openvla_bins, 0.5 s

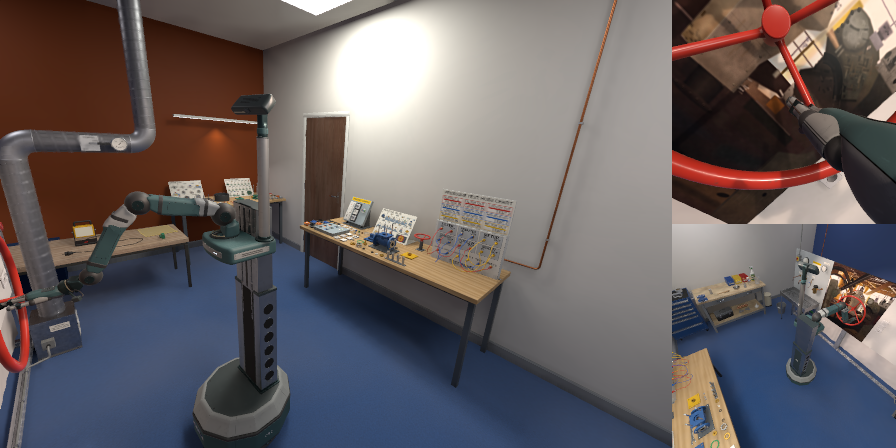R -1190 357 1084, -49 87 0, -70 -39 -60, 20, tips 55 104 74, 27 142 98, 2 135 119. Base. Camera 1711, 5 -96 -28

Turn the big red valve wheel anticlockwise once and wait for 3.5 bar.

134 38 100 128 128 127 78 128 128 128 127 129 127 128 136 119 128 128 128
